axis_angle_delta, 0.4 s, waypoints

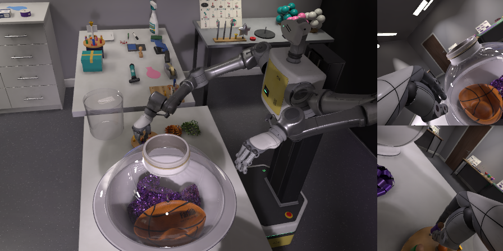R 788 -34 48, 3 2 -100, 87 49 4, 3, tips 16 36 134, 17 61 135, 7 48 67, -11 47 60. L 505 552 397, 39 15 -91, -85 -31 -42, 8, tips 17 -38 134, 25 -62 136, 7 -63 135, -12 -64 131. Base. Camera 908 1290 1204, -21 -76 -62, -97 23 5

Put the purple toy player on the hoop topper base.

right position: 0.0 0.0 -0.2; rotation: 0.28 -0.91 -0.30 0.3; gripper: 0.0; thumb: 0.3 2.4 -0.9; index: 0.5 -2.4 -1.0; middle: 0.0 0.0 0.0; ring: 0.0 -0.1 0.0
left position: 0.0 0.0 0.0; gripper: 0.8; thumb: 0.0 0.0 0.0; index: 0.0 -0.1 0.0; middle: 0.0 0.0 0.0; ring: 0.0 0.0 0.0
base: 0.0 0.0 0.0
